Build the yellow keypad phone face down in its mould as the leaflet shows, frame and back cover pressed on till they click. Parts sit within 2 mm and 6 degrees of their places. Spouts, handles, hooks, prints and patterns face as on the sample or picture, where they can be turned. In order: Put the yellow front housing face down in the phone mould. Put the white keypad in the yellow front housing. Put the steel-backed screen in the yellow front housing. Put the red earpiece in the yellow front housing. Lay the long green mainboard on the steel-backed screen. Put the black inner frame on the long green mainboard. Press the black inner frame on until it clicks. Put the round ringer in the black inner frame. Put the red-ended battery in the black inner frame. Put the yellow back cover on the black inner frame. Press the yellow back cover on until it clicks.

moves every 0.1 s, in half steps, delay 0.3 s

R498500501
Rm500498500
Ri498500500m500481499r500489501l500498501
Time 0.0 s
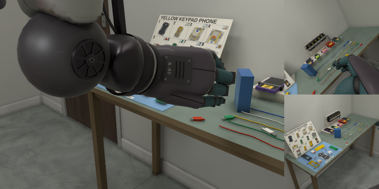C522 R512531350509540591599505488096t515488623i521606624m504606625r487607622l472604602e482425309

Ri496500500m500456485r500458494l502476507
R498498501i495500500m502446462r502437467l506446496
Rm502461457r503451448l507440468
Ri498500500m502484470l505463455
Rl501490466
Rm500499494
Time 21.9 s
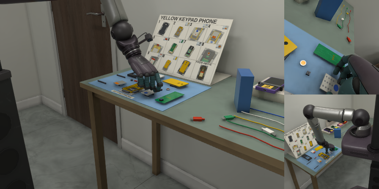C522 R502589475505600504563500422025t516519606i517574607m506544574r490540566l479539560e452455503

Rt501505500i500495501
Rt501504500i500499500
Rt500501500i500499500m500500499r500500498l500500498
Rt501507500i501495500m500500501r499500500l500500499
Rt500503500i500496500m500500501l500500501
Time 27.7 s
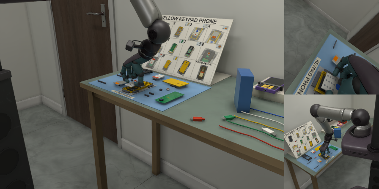C522 R486587486496600496431500572019t517522607i517571608m506544570r490540563l478539557e470461492

hold
hold
hold
R499500498496500505500
R499500498495502509500
R499500498495502509500
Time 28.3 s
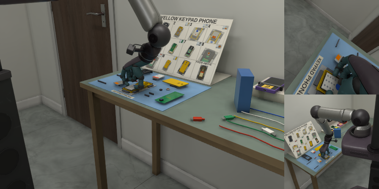C522 R486589486496600496430500572019t517522607i517571608m506544570r490540563l478539557e470463492

hold
R499500498500500503500t500501500i500499500
Rt500499500i500501500
Rt500497500i500503500
hold
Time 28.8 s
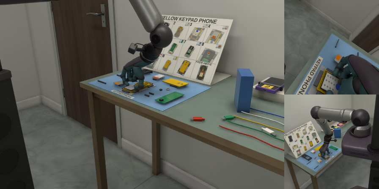C522 R486589486491599493431499572019t517522607i517571608m506544570r490540563l478539557e470464492

Rt500499500m500500502r500500502l500500502
Rm500500503
Rm500500503r500500502
Rl501500501
Rm500500501r500500501l501500501
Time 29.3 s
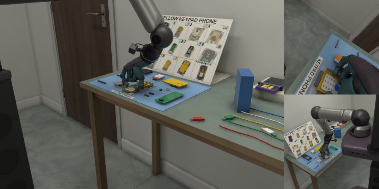C522 R485589486491599493431499572023t517520607i517573608m506544571r490540563l478539557e470464491

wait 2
R500494500
R500488500
R498480501500504500500
R496474501500510500500t499497500i499503500
R494472505502524499500
R491476512502540499500
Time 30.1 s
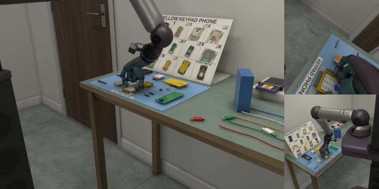C522 R486588486491599493431499572023t517520607i517574608m506544574r490540566l479539559e470463492

R486486518502560499500
R481494525500574497500
R478498527500584497500
R476500528500588497500
R476500528500590497500
